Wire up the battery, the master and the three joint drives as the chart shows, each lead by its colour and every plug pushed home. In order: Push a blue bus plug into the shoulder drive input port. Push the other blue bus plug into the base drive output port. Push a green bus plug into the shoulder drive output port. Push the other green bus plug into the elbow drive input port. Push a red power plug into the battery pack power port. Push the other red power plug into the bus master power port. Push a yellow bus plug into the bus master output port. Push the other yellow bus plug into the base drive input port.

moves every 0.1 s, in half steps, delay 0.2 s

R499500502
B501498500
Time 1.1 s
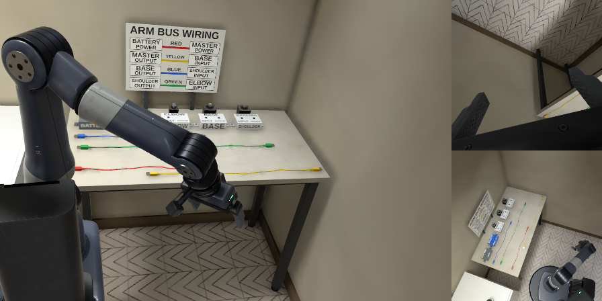C535 R518662413531590531415513551110e423581418

B502492499
B504484498
B506476497
B509469497
B511462496
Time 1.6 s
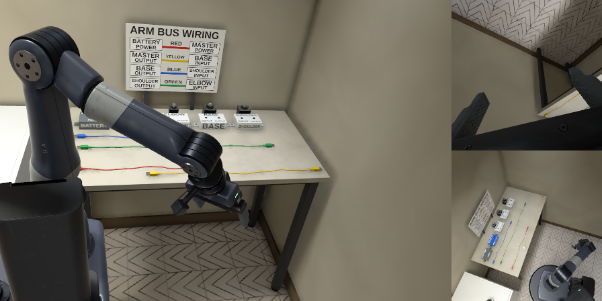C535 R522662415532590531415513551110e426581420

B512456495
B513449495
B515444494
B516440494
B518436493
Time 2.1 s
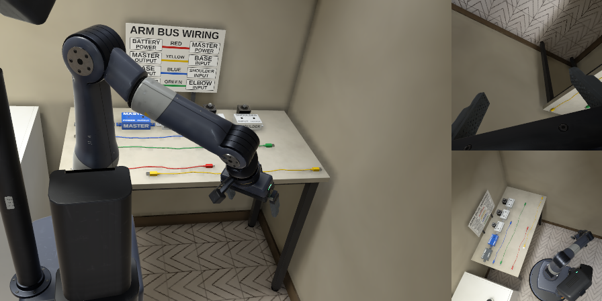C535 R542662427532590530416513552110e445581432

B518434493
B518431493
B518431493
B519431492
B518433492
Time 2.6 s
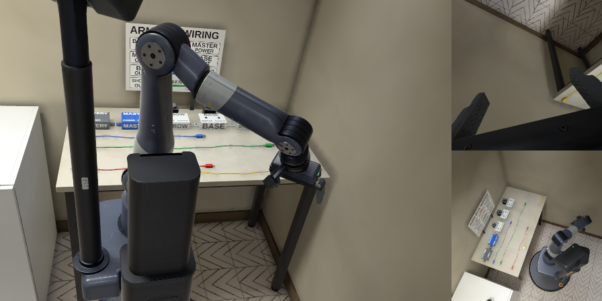C535 R574662443533590529417512555110e476581451

B517435493
B517438494
B516441494
B515446494
B513452495
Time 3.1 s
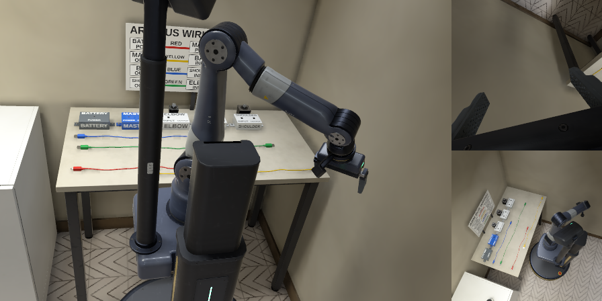C535 R606662459533590528419512557110e508581469

B512457495
B509465496
B508472497
B506479498
B504486499
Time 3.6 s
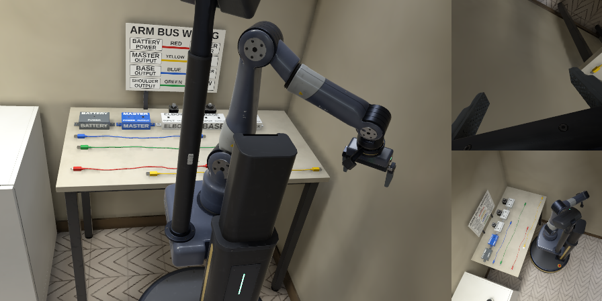C535 R627662469534590527420512558110e531581481

hold
hold
hold
R481504518498498499460 B500500500
R465510537497492497500
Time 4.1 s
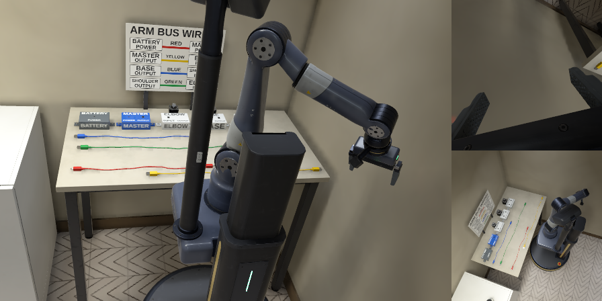C535 R631662471534590527420512559110e537581485

R443514556491478490500
R429518570485462485500
R422520575475442478500
R426520571469426471500
R430520566465420470500
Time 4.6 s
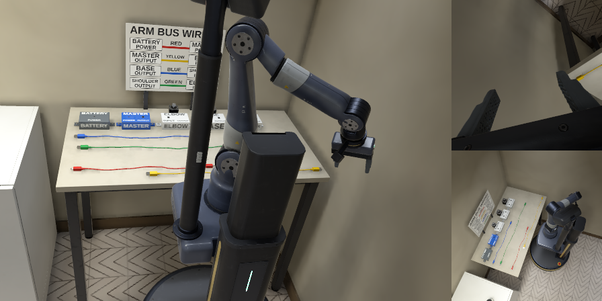C535 R618666484536589527411525538074e524581489

R433520565463418469500
R434518563461418470500
R435518559461420470500
R437520560459420469500
R437520560458422471500
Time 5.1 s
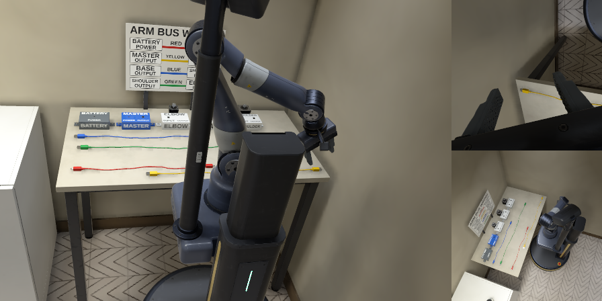C535 R599671501543587525424549457070e498587488

R441518555459428474500
R465510537475454483500
hold
R500500504500498500500
hold
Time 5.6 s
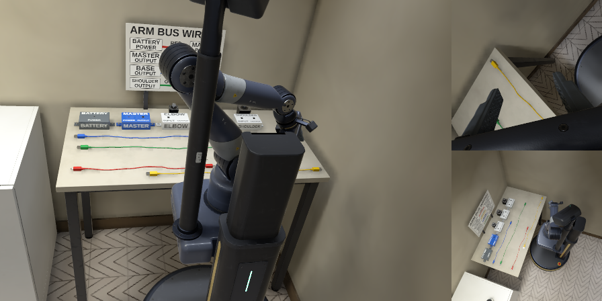C535 R585675514548584524474540412070e487596464

hold
hold
hold
R503500503
hold
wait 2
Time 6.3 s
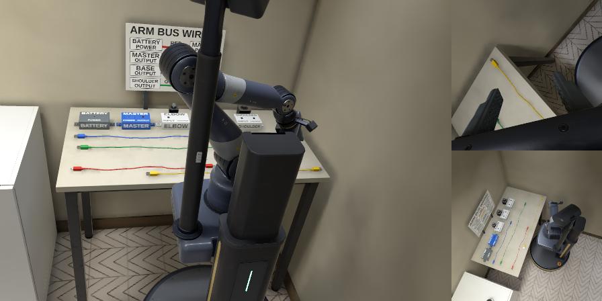C535 R586675514548584524474540412070e487596464

R527504509498498499500
R555508519494492498500
R577516539486478492500
R583520560476462485500
R562524583466444479500
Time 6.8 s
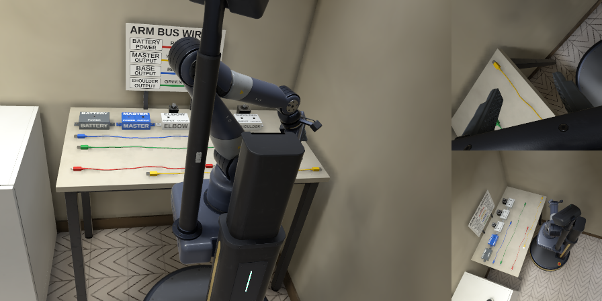C535 R591676516548584524476539411070e494591469

R530526602457430473500
R490524605452426471500
R459522602449424472500
R438520595449424472500
R424518585449426472500
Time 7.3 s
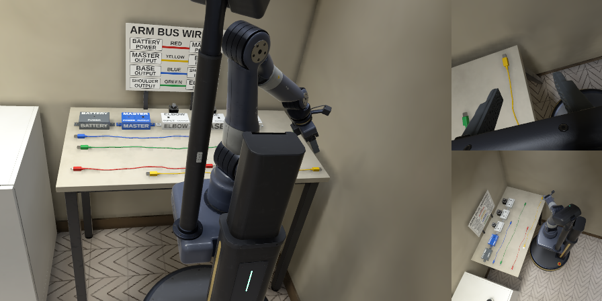C535 R603682539553582522531505405070e524581480

R416516575446426473500
R410516568446428475500
R403516563444428474500
R401516558444428474500
R397516552441430475500
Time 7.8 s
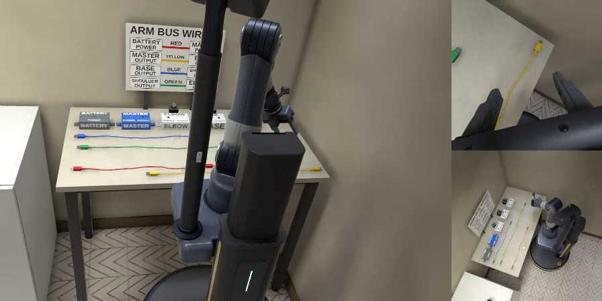C535 R582688561559578520577453456070e533581492

R397516547439430474500
R396516545439432476500
R395518542438434478500
R393518541436434477500
R394520540436434477500
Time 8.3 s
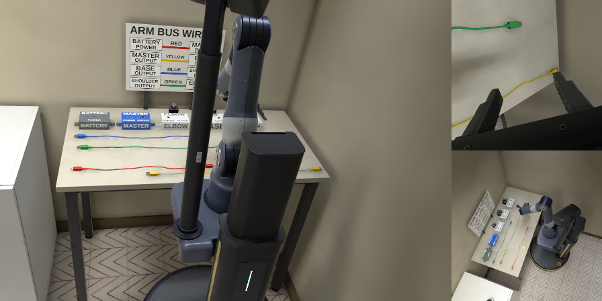C535 R554692574565573518564433539070e527584511

R395522538435434479500
R397526537435438479500
R397532538439444480500
R398540539446450484500
R409550539462464488500
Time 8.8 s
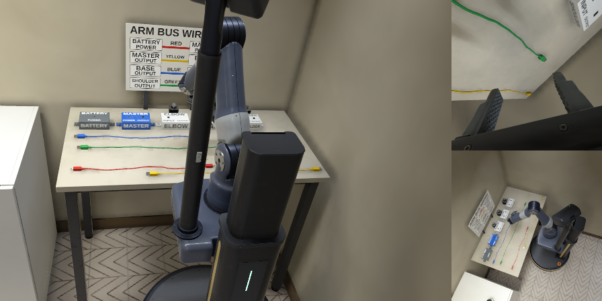C535 R525699585570569516509468594070e510593527

R422560541477478492500
R453560534490490498500
R485550524497496501500
R500530511
hold
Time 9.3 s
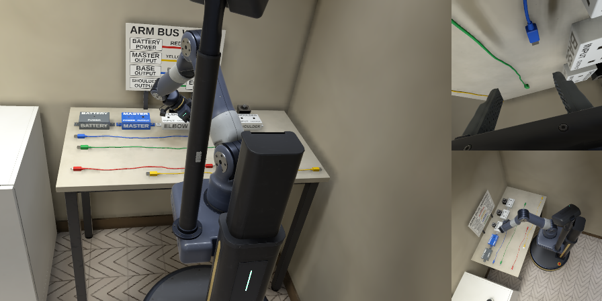C535 R503713595573566515479500598070e493610541

R503498499
hold
hold
hold
hold
R502496496
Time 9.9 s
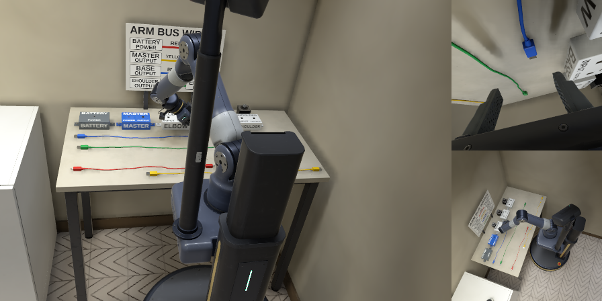C535 R503717597573567516478500598070e492612543

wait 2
R503500499
hold
R499508506500500500486
R495522522
R497536527500498500475
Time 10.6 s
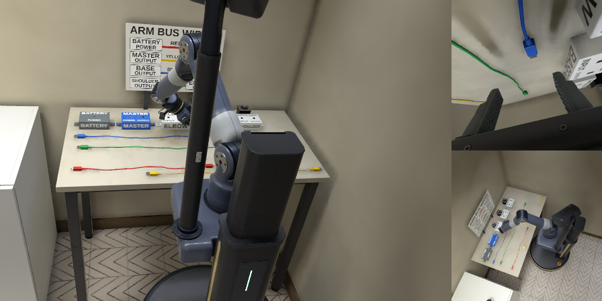C535 R503717597573567516478500598070e492612543

R504548517
R508548506500498500480
R510540502
R506524501
hold
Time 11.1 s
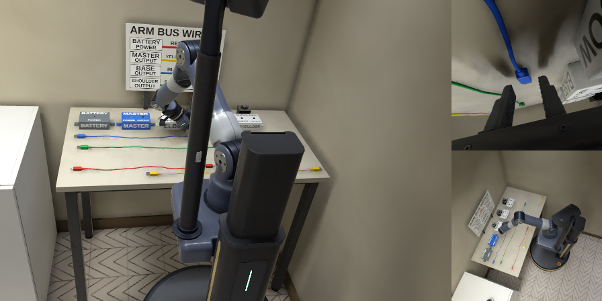C535 R503728601573567517477500597030e490620549

hold
R501498498500500500471
hold
hold
hold
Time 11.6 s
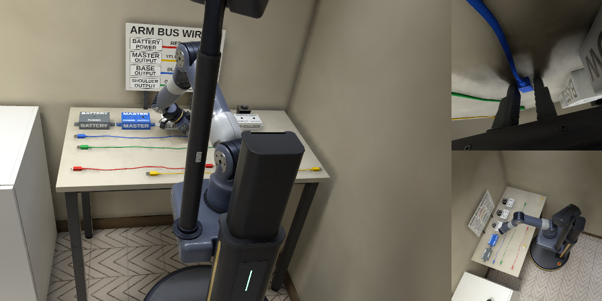C535 R503730601573567517477500597016e490622551

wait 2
R513474501
R523448501500500504500
R544428495497502516500
R560422487493502532500
R570424480489500545500
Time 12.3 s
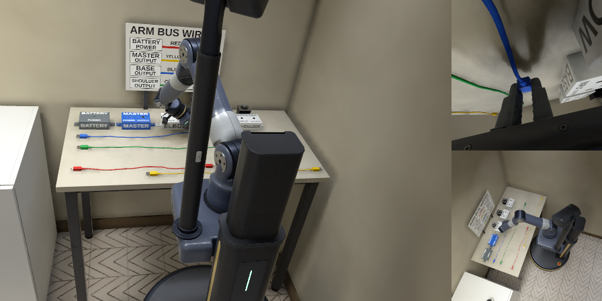C535 R506723602571569517477500597015e492618549

R575434478487500555500
R580442480486502559500
R585446489486502559500
R586454508486500559500
R581460528487500560500
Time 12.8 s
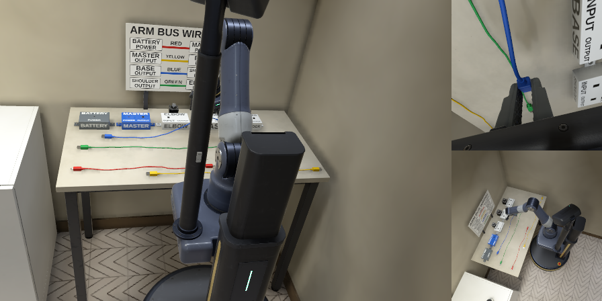C535 R526705597532594507478501598015e519594533

R569472551487500560500
R557482570488500558500
R545494582487500560500
R536506589487500560500
R525520589488500558500
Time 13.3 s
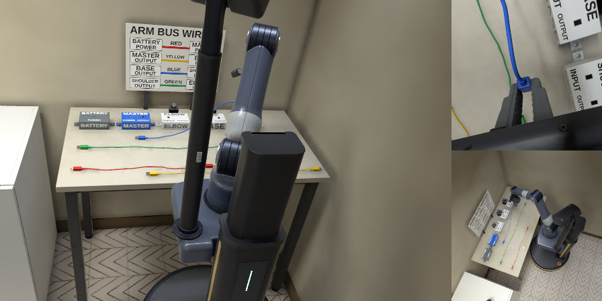C535 R545696610478597495479500598015e542597538

R516530585490500554500
R506544577492500540500
R498556565495502522500
R491554542
R492544518499500502500
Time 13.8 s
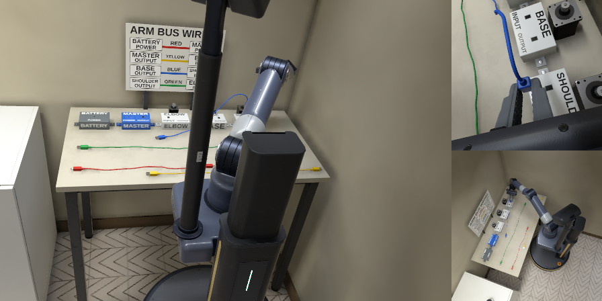C535 R551704633438577486478500598015e560630563

R493526506
hold
hold
hold
hold
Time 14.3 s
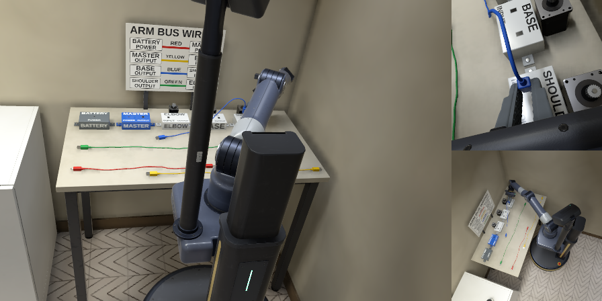C535 R550712637436575485478500598015e562644568

hold
hold
R497500497
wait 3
R499502502
R498508506
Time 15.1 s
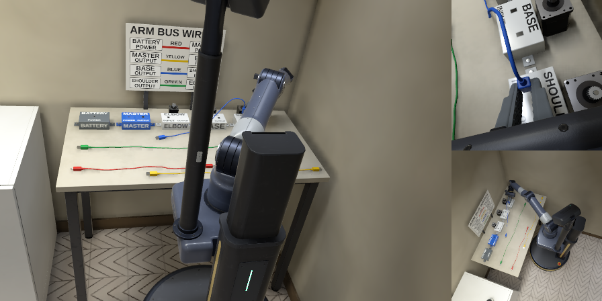C535 R550712637436575485478500598015e561644568

R498516506
R499518502
R500520500
R501518498
R501518498
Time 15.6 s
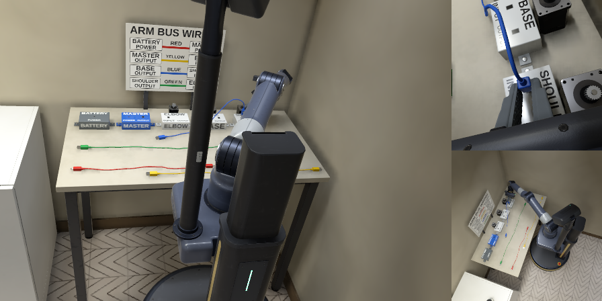C535 R549715638436575485478501598015e561648570

R501518498
R501516498
R501516498
R501514498
R501514498
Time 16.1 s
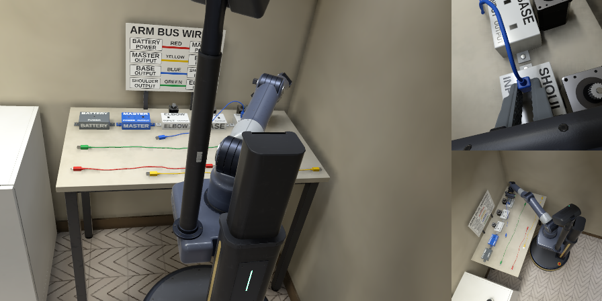C535 R549719638435575485478500598015e562650570

R501516498
hold
hold
R500498500501500498500
R502498501499500497500
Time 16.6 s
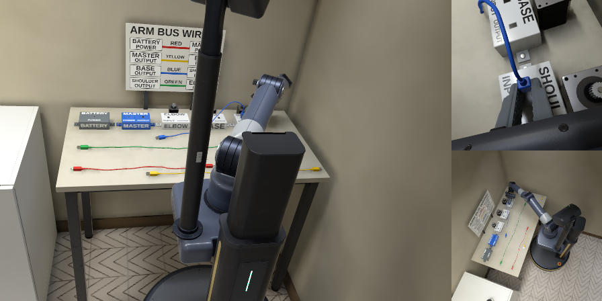C535 R549719638435574486478500598015e562650570

hold
hold
R503496499
hold
hold
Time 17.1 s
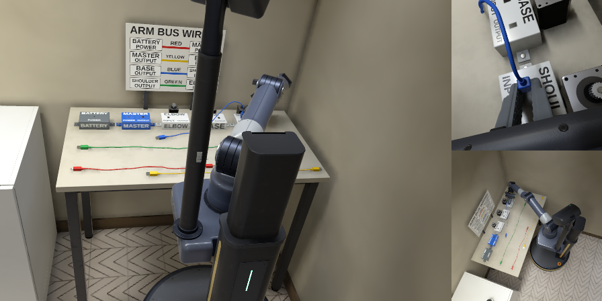C535 R549719638435575485478501597015e562651570

R503496499501502498515
R503496499501502498514
R501496498
hold
R505488498500500500516
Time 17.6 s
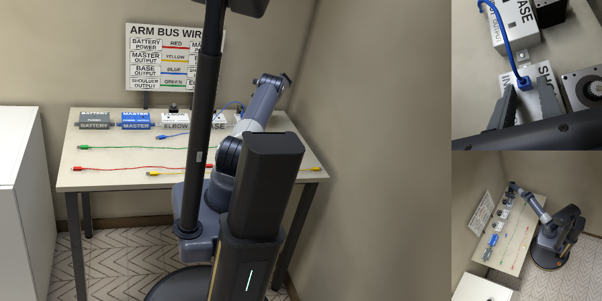C535 R550719638436575486479501598030e562649570

R519472497
R530450487
R537432470
R538422453506502501500
R531424437512510503500
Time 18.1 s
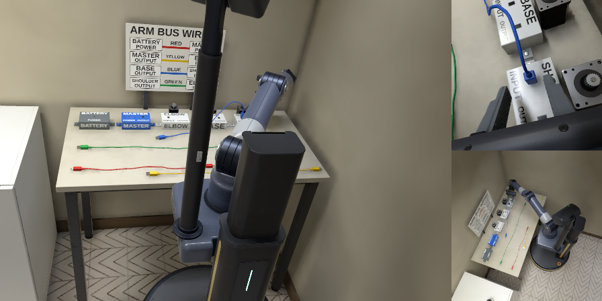C535 R554712637436575486479501598046e563647569

R522430429520518504500
R516440426528526505500
R513446425534530506500
R511450418536532507500
R509452413536534507500
